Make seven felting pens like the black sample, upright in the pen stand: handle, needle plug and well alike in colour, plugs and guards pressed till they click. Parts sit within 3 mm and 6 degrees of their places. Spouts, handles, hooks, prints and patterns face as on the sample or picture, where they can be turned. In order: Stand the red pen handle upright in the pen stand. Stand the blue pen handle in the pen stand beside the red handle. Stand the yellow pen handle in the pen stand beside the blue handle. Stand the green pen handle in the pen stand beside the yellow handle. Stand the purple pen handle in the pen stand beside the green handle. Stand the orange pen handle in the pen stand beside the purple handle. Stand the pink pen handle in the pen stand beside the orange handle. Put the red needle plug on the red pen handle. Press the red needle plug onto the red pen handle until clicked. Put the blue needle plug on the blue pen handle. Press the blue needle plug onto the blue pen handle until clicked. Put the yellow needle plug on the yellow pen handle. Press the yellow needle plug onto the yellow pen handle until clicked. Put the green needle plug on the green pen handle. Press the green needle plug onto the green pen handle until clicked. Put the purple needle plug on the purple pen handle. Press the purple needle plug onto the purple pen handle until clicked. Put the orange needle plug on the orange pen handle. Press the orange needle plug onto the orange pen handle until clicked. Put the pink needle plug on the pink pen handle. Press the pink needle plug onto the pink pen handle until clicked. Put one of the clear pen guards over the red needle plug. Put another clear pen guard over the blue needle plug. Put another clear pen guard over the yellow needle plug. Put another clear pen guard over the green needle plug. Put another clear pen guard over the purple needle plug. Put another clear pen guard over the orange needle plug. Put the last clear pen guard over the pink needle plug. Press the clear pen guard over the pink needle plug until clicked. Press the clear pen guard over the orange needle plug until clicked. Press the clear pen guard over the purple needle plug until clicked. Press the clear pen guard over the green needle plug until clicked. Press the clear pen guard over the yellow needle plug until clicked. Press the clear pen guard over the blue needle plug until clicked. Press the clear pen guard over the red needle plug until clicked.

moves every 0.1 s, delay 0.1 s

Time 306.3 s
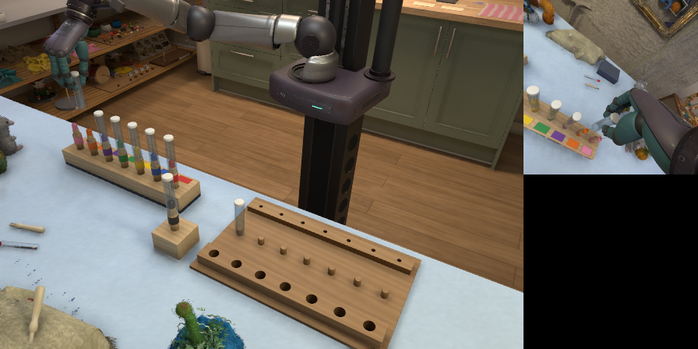C536 R392604483499600499449498414012t515532624i524559626m506560625r490542556l478542551e454595569

R502529500e502522504
R502528500e503520505
R502525500e502517503
R502522500
R501518501
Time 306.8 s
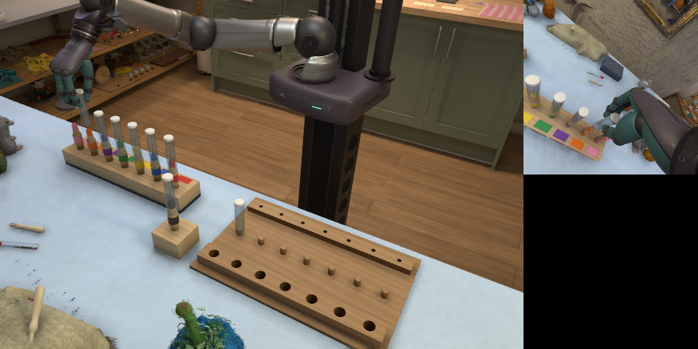C536 R392617483499600498449498414012t515532624i524559626m506560625r490542556l478542551e455604571

R502515501
R502513500
R502513500
R501512500
R501510500
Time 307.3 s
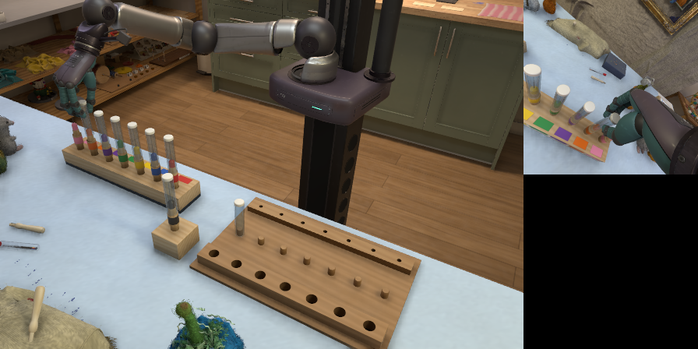C536 R392623483499600498449498414012t515532624i524559626m506560625r490542556l478542551e456607572

R501506500
hold
hold
hold
Rt501513496i498492497m499492497r500501500
R502498500t500504499i499497499m500497499
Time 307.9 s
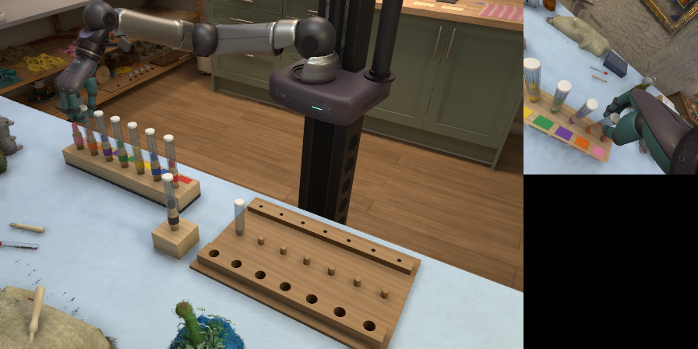C536 R392626483499600498449498414012t515532624i524559626m506560625r490542556l478542551e456608572

Rt500499500i500501500m500501500r500499500
Rt500497500i500504500m500504500r500499500
Rt500496500i500505500m500506500
R502497500t500484499i501519499m500518499r500500503l500500503e499502497
R502491500t500484500i500520500m500519500r500499504l500499503
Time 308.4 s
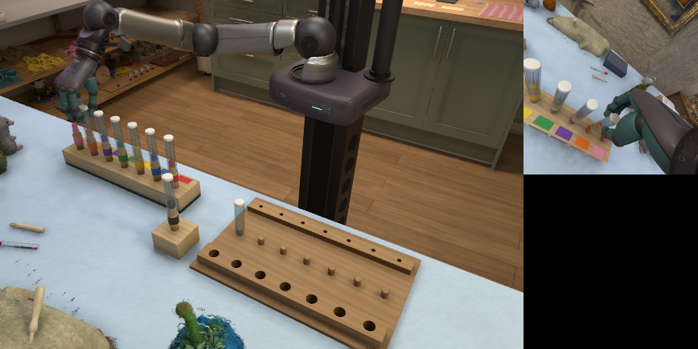C536 R392625483499600498449498414022t515527624i524564626m506565625r490541556l478542551e456608572

R504484499i500514500m500513500r500499508l501498506
R509472495l500499503
R517463490l500500503e496480495
R530461481r500500502l500500502e496480494
R542466474e496482493
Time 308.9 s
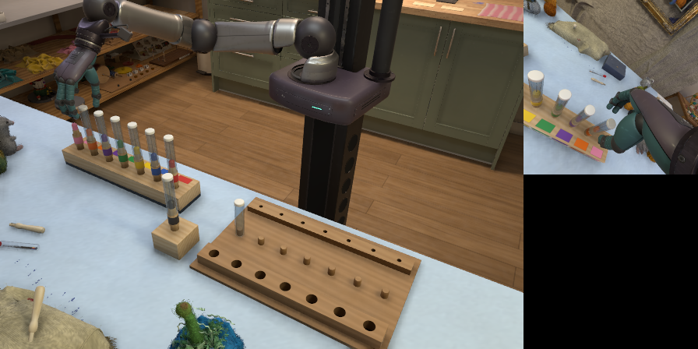C536 R395616481499600498449498414053t515513624i524581626m506581625r490540565l478540557e455602571

R551476468r500500501e496488491
R555485465l501500501e496489490
R558493463e496494488
R559499462e495495484
R559503462501500499500l500499501e494496481
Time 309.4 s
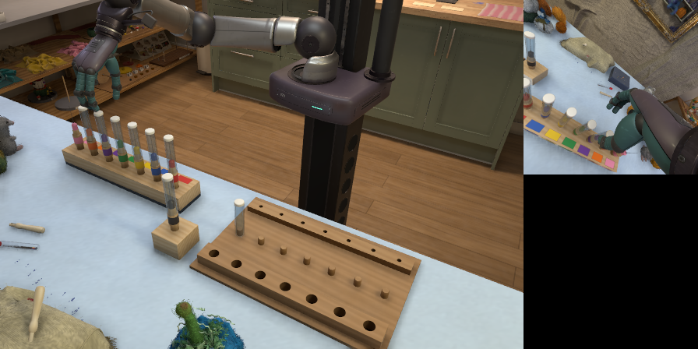C536 R415608467499600498449498414053t515512624i524581626m506581625r490540566l479540559e454598567

R559506463
R559507463e493494477
R559507463e493494474
R558508463e493495468
R558508463e494494465
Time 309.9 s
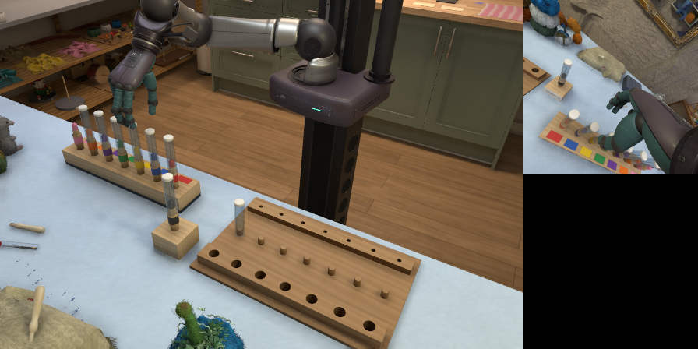C536 R439611452499600499449499414053t515512624i524581626m506581625r490540566l479539560e451596557

R558509463e495493462
R558508463e496492459
R558509463e498492454
R558509463e500492451
R558512463501500500500e502491449
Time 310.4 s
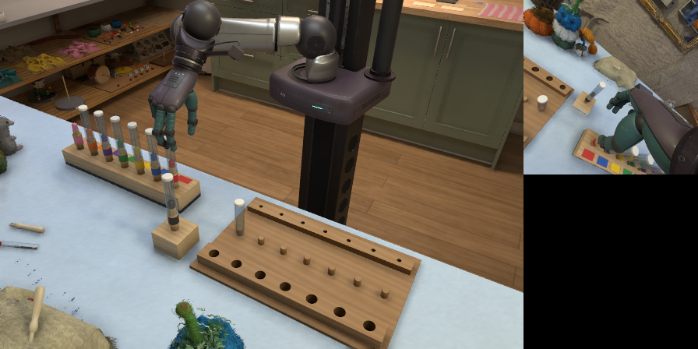C536 R463615436499600499449499414053t515512624i524581626m506581625r490540566l479539560e450593540

R557515464e505493447
R554521466e507500448
R549526470
R537529478
R524529486
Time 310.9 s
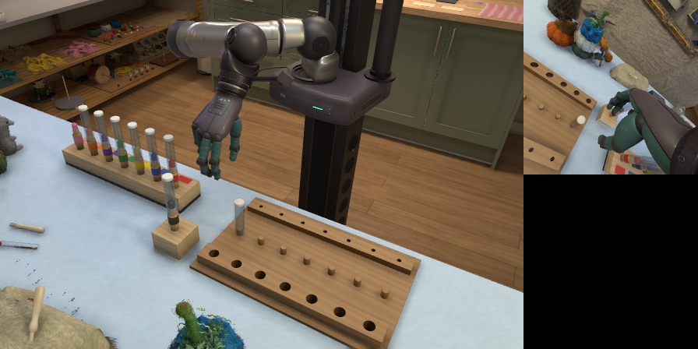C536 R485623422499600500449500414053t515512624i524581626m506581625r490540566l479539560e452592520

R512525493
R505519498e500513497
R502514500
R501509501
hold
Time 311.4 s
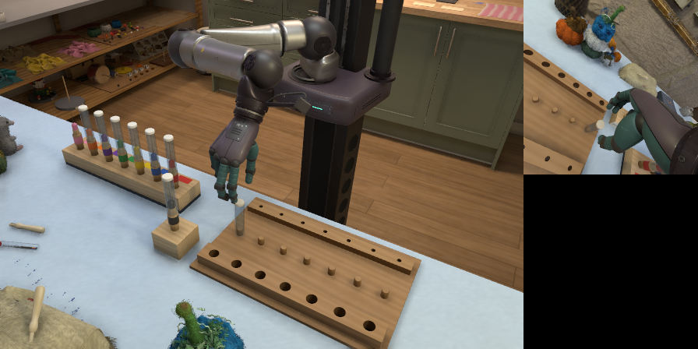C536 R489632419500600500449500414053t515512624i524581626m506581625r490540566l479539560e453596517

hold
hold
R500500501
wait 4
R499499502
hold
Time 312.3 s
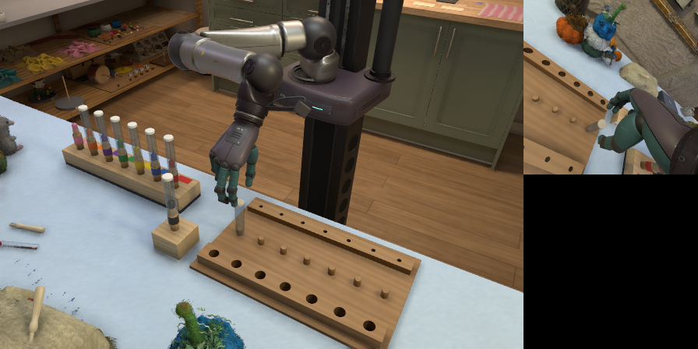C536 R489633419499600500449500414053t515512624i524581626m506581625r490540566l479539560e453596517

hold
hold
hold
R500506501t500505500i500495500m500495500
R500513501
R500521501t500505500i500495500m500495500
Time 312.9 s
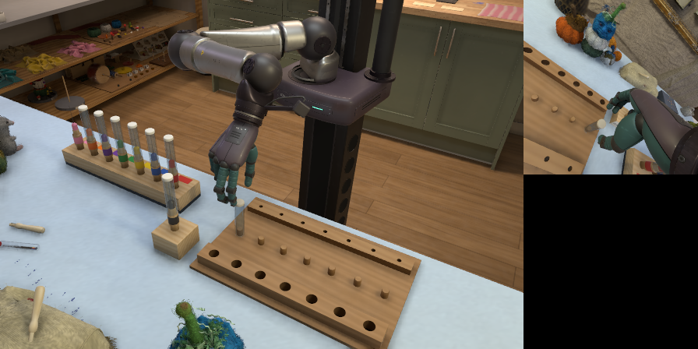C536 R489634419499600500449500414049t515515624i524578626m506578625r490540566l479539560e453597518

R500525501t500504500i500494500m500495500e500515502
R500525501t500504500i500494500m500495500e499517504
R500523501t500504500i500494500m500495500
R500518501t500504500i500494500m500495500
R500512501t500504500i500494500m500495500
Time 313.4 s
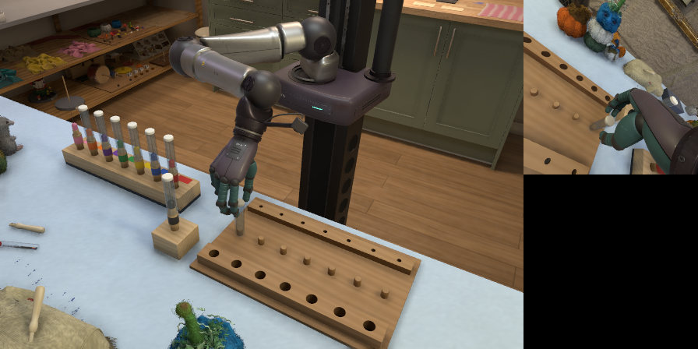C536 R489644419500600500449500414034t515521624i524570626m506570625r490540566l479539560e453602519

R501507501t500505500i500494500m500495500
Rt500505500i500494500m500495500
Rt500505500i500494500m500495500
Rt500505500i500494500m500495500
Rt500505500i500494500m500495500
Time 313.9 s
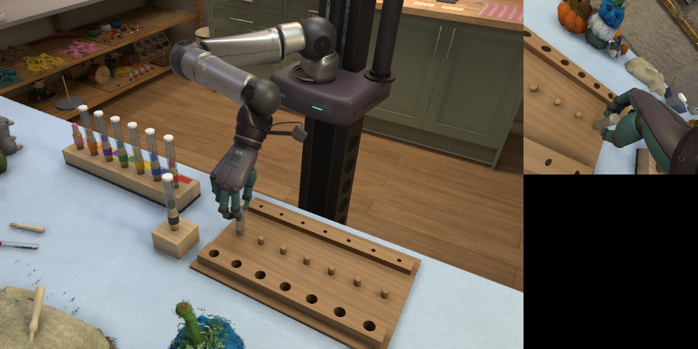C536 R489646419499600500449500414019t515528625i524560626m506563625r490540566l479539560e453603519

Rt500502500m500495500
R500496501t500500499i499499499m500494500
R500492501t500506499i499496499m500498499
R500486501t501515496i498493497m500497497r500500498l500501498
R500480501t502518495i499492497m500496497r500500497l501500497e499492500
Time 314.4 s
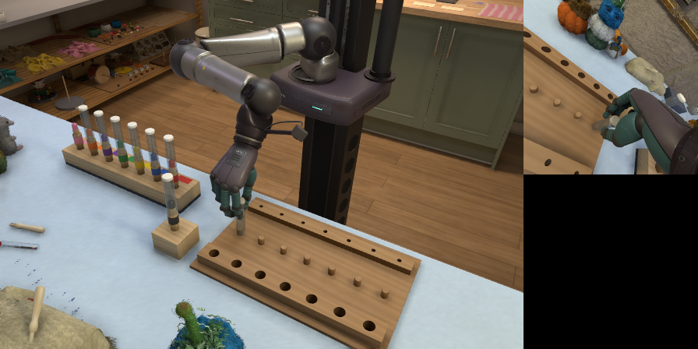C536 R489645419499600500449500414015t515528625i524557626m506558626r490540566l479539560e453602519

R500470502i498492497l501501497e500487498
R498459503t502514496m500494497r500500497l501501497e499482500
R495447505r500500497
R490439508i498491497l500500498e499472505
R482435513r500500497l500500498e498470513
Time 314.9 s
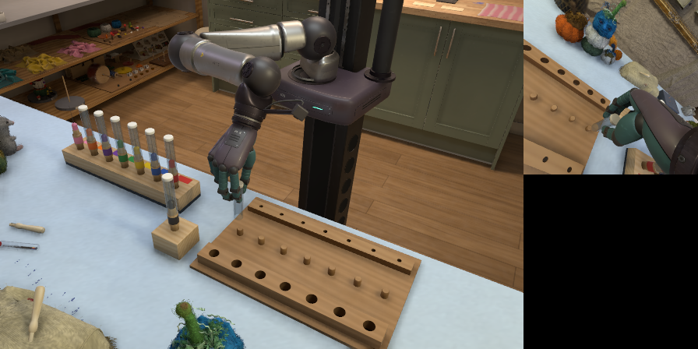C536 R488633420499600500449500414013t515531624i524558626m507559625r490540562l479540555e453596519

R474437518e497474520
R465443524r500501497l500501498e496478529
R458451530e495485537
R451461534e495493542
R447470537r500501498l500501498e496499544
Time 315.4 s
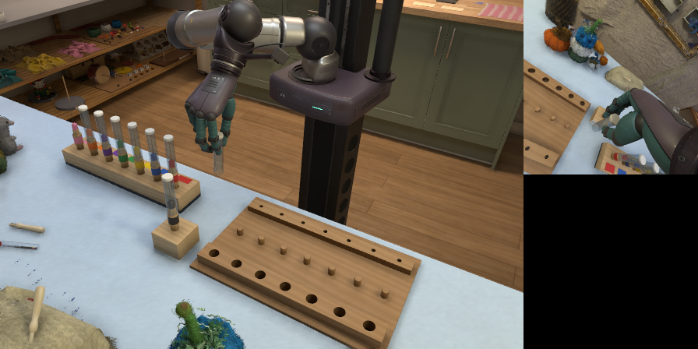C536 R475607428499600500449500414013t515530624i524557626m507559625r490541558l478541552e451585531

R443479539e497506545
R442486540e498511544
R441491540r499502499e500512543
R440494540e502511541
R440495540e503512537
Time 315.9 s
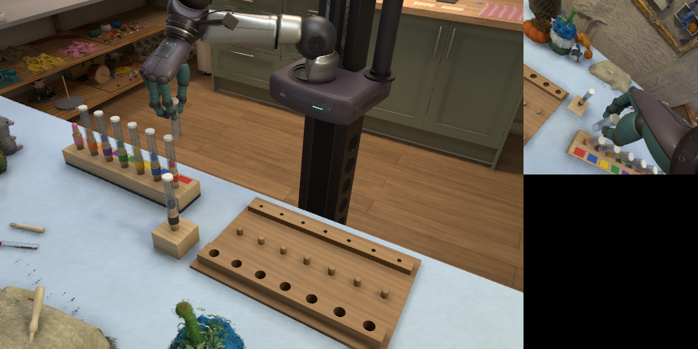C536 R451599444500600500449500414013t515531624i524557626m507559625r490543556l478542551e450588549

R440495540e504510534
R441495540499500501500e504511528
R441496541e505508527
R441495541t502516495i498490497m499493497e505507523
R441495541t503517495e504505517
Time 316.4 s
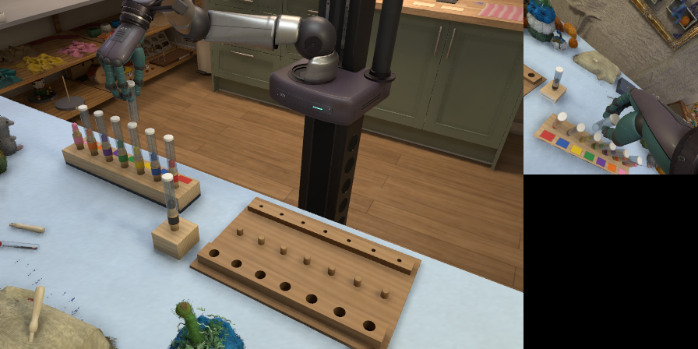C536 R426598460499600499449499414013t515531624i524557626m507559625r490543556l478542551e452592561

R441495540t503518494i498489496m499492496e503502512
R441495540t503519494e502499508
R441496540e502498506
R442498540m500492497e501497502
R443500539e500496498
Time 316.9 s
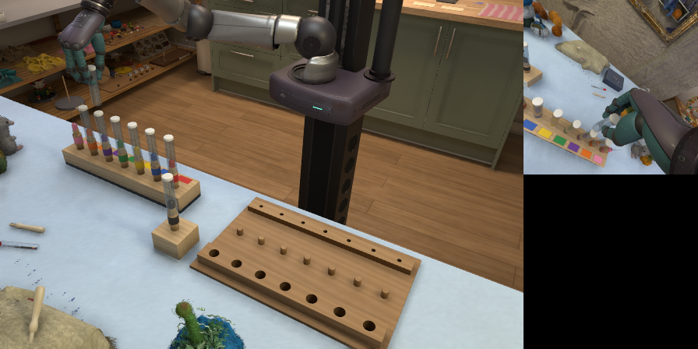C536 R403596475499600499449499414012t515531624i525557626m506558625r490543556l478542551e453593564

R446503537
R456507530
R469511522
R483513512
R493513506500500501500
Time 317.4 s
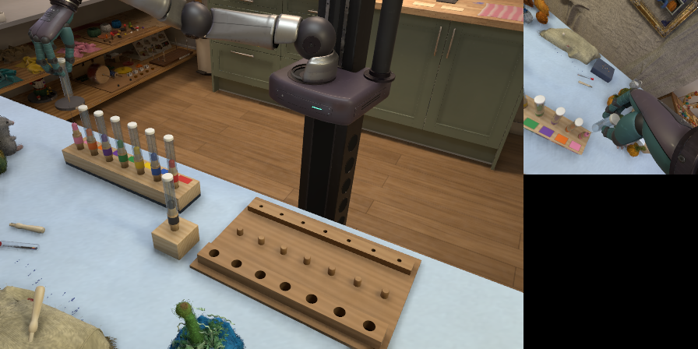C536 R381599489499600499449499414012t515531624i525557626m506558625r490543556l478542551e453591563

R499511502
R501508501
hold
hold
hold
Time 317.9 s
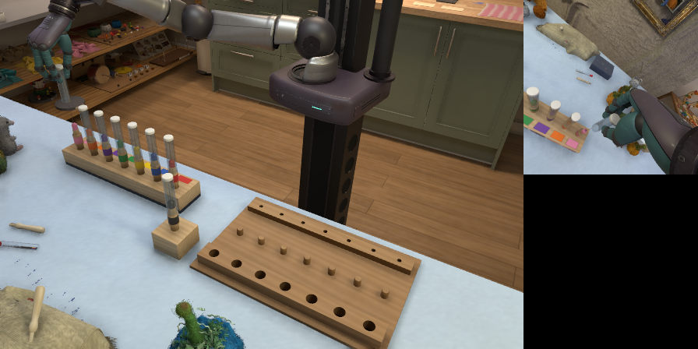C536 R380603490499600499449498414012t515531624i525557626m506558625r490543556l478542551e453593564

hold
hold
R502499500
R503499499
Re499505497
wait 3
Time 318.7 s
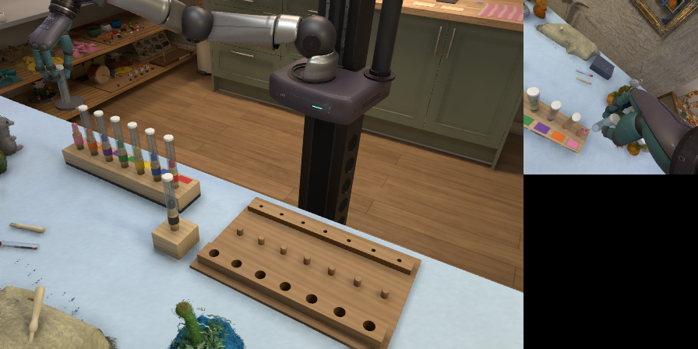C536 R380603490499600499449499414012t515531624i525557626m506558625r490543556l478542551e453594564

hold
hold
R502504500499500499500
R503511500
R502520500499500498500
R501526501499500498500
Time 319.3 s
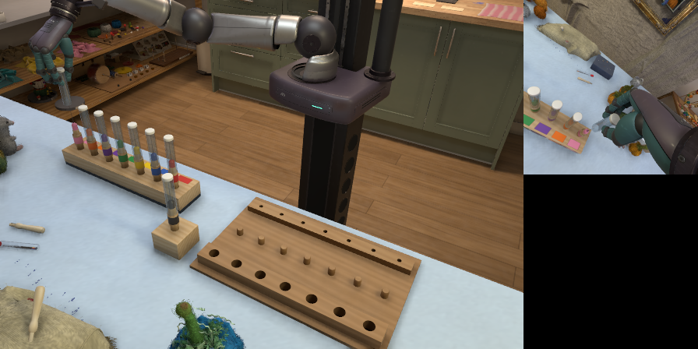C536 R380606490500600498449498414012t515531624i525557626m506558625r490543556l478542551e453596565

R501529501
R501529501
R501525500e501517502
R502522500e500516500
R502518500
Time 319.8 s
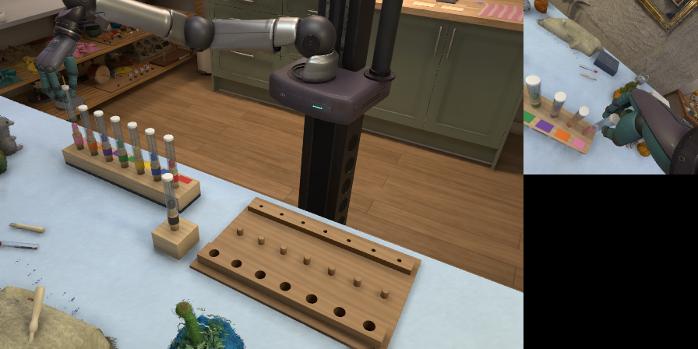C536 R380618490501600498449499414012t515531624i525557626m506558625r490543556l478542551e454603566

R502515500
R501513501
R501512500
R501512500
R502510500
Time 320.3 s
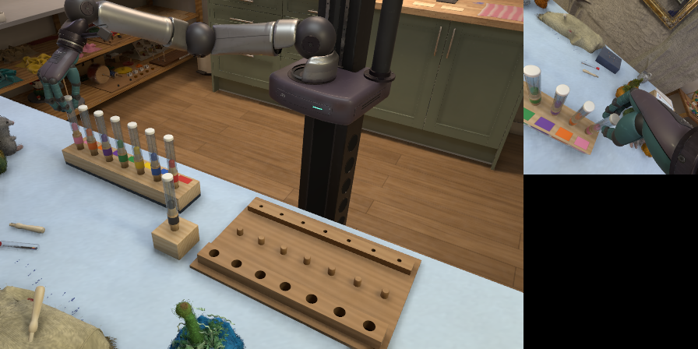C536 R380624490502600498449499414012t515531624i525557626m506558625r490543556l478542551e454607567

hold
hold
hold
hold
Rt502510497i498494498m500496498
Rt501500500i500499500m500499500
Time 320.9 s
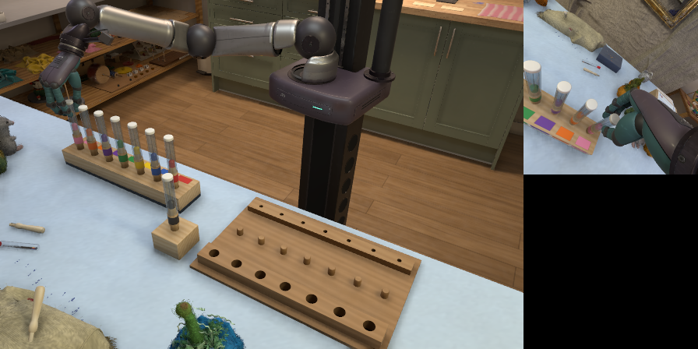C536 R380625490501600498449499414012t515531624i525557626m506558625r490543556l478542551e455607568

R501498500t500498500i500502500m500502500
Rt500496500i500504500m500504500
Rt500493500i500514500m500510500r500499502l500499501
R502497500t500493500i499512499m500509500r501496504l501497503
R502493500t500499500i499507499m500506500r500499505l500499504
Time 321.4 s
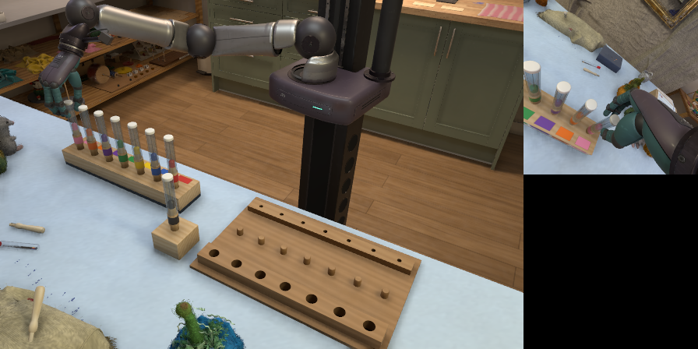C536 R380625490501600498449499414030t515523625i525568626m506567625r490542557l478541552e455607568

R502488500501500500500r500499503l501499503
R502480500502500501500r500501505l501499506e497489495
R502474500i500499500
R502474500
R502478500501500501500r500500502
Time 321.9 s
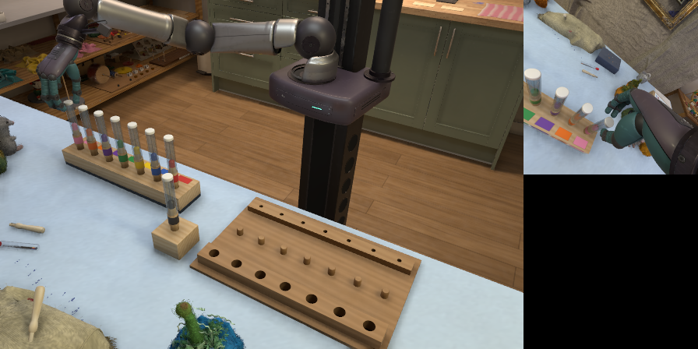C536 R380619490501600499449500414030t515524624i524569625m506569625r490541564l479539559e454604567

R501486500
Rr500499501
Rr500499501
R502498500
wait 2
R502500501t500505500i500495500m500495500
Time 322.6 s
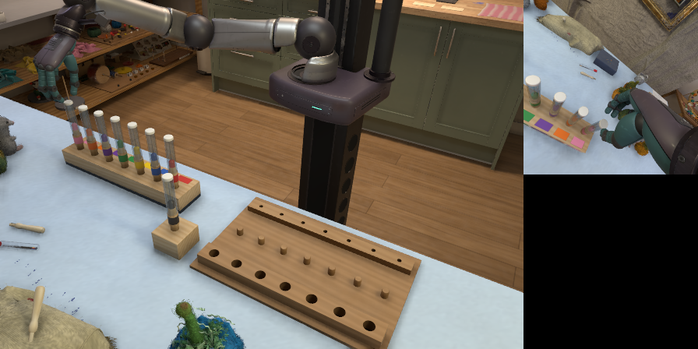C536 R380614490500600500449500414030t515525624i524569625m506569625r490540566l479539559e453600566

hold
R501501502t500505500i500495500m500495500
Rt500505500i500495500m500495500
R501499502t500504500i500495500m500495500
Rt500505500i500495500m500495500
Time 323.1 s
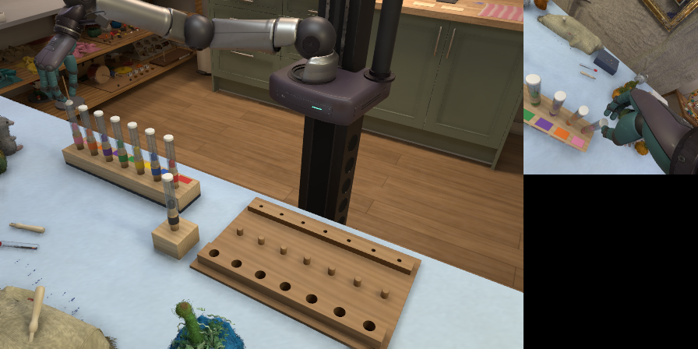C536 R380615491500600500449500414014t515532625i524561625m506561625r490540566l479539559e453600566

R502499502t500505500i500495500m500495500
R502500502t500505500i500496500m500496500
R502504501t500504498i499498499m500498499
R502508500t501513495i498493497m499494497r500500498l500501498
R502512500t500504499i499498499m500498499r499500500l500501500
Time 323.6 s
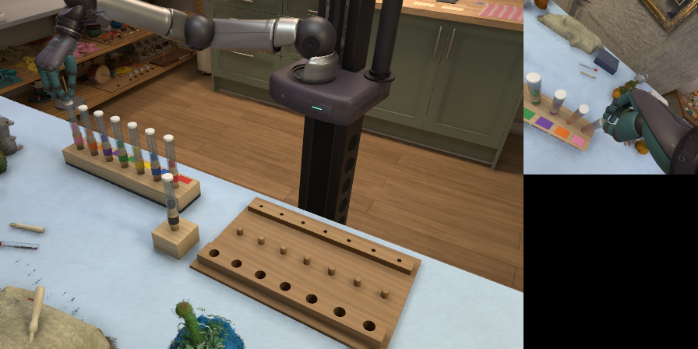C536 R380616491500600500449500414000t516541623i523554624m506555624r490540566l479539559e454601567

R502514500t500509497i499495499m500495498r500500498l500501499e501511501
R502516500t502515494i499493498m500493497r500500497l500500497e501513500
R502518500t502517492i499492497m499492496l501500497
R501518500t502515494i499494498m499495498r500500497
R500517501t501511496i499496499m500497499r500500497l501501498
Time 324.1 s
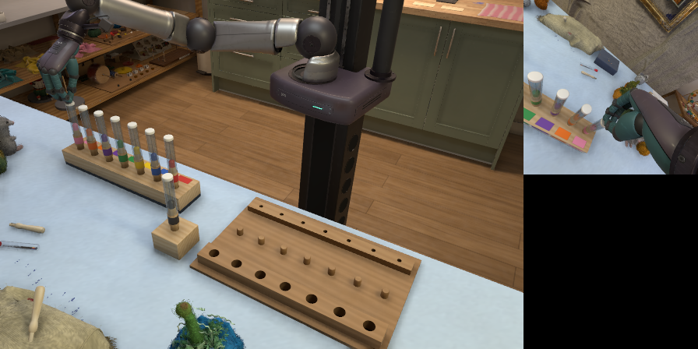C536 R381617490499600498449498414000t516544622i523551623m506550622r490540562l479540556e454603567

R499512502t501509497i499497499m500499499l500500498
R498505502t501507498i499498500m500499500r500500497l500500498
R498498502t501505499m500499500r500501497l500500498
R500492501t501503499i500499500m500499500l500501498
R511489494t501503499m501500500e500496500
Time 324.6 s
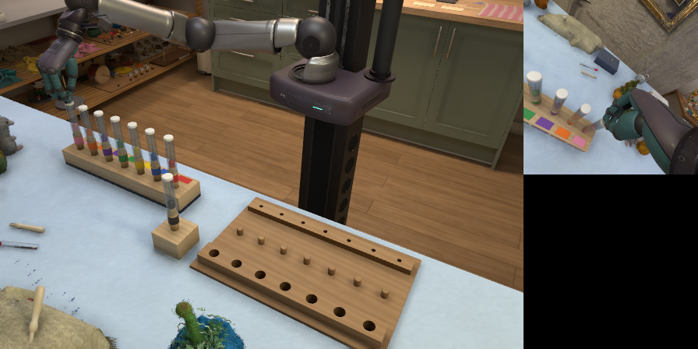C536 R380617491500600500449500414000t515544623i523552624m506551624r490541558l479540552e454602567

R523489487t500495502i501503501m500504502r500499508l500499507e501499503
R532493482r500499509e501503504
R533500482m500503501e503509506
R525506487r500500502
R514509492
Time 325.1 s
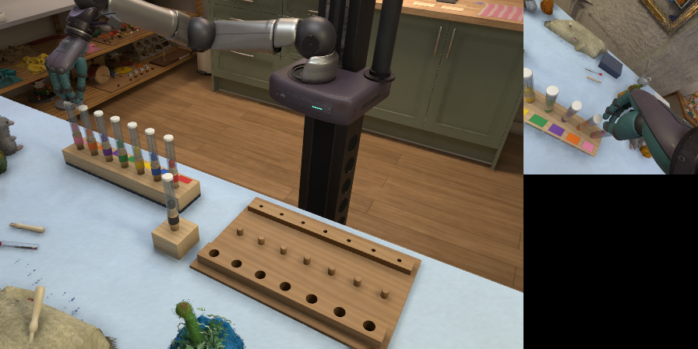C536 R390615485500600500449500414001t515539625i524555625m506555625r490540566l478539559e454603569

R507513497
R504515498
R503517500
R502519500
R500519501i501504502
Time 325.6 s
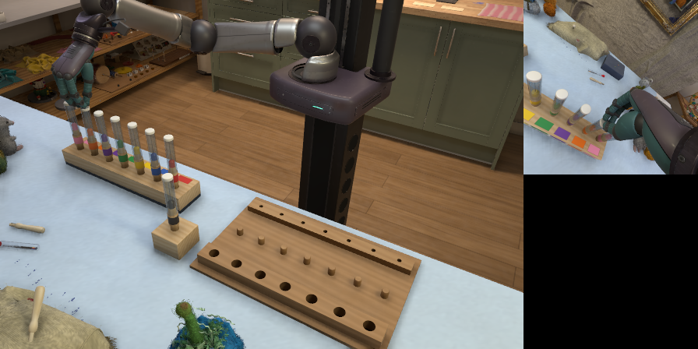C536 R392617484499600498449498414000t515538625i523552624m506553624r490540566l478539559e455605570

R500518501i501505502m500503502
R499512502t500500499i501506502
R498506502i501507502m500504502e499500498
R498499502i501508503m501504503e498498496
R500493500m501505503
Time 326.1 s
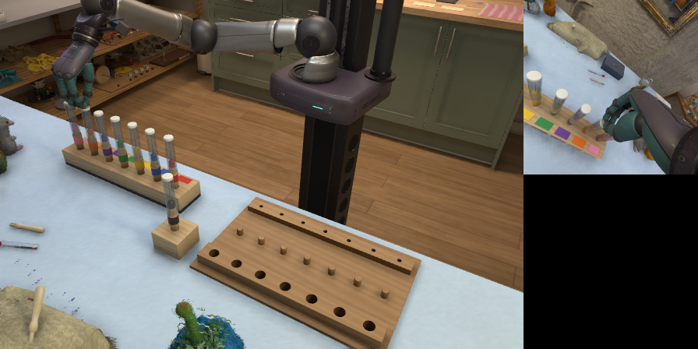C536 R392617484500600499449499414001t515538624i523553624m506555625r490540566l478539559e455605569

R511490494t500502499i501503501m500501500
R523490487t500500501i500499500m500499500
R532493482t500500501i500497499e500500500
R534500482m500499500e500505499
R525506486
